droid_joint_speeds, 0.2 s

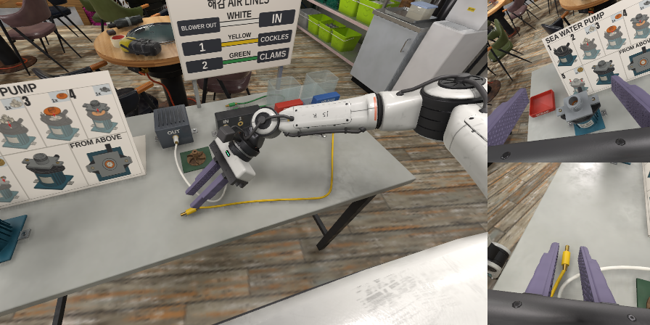R joints 79 36 -103 94 -52 40 -69, 431 23 65, -13 76 -64, 99 17 1, 31. L joints -27 59 83 139 -100 91 3, 361 470 366, 85 11 -51, -4 -96 -27, 128. Torso joints 376. Base. Head -17 50. Camera 143 -22 520, 61 -18 -77, -29 -96 0

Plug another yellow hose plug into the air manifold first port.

[-0.11, -0.08, 0.00, -0.09, -0.03, -0.05, -0.06, 0.76, 0.00, 0.00, 0.00, 0.00, 0.00, 0.00, 0.00, 0.00, 0.000, 0.000, 0.000, 0.00, 0.00, 0.00]
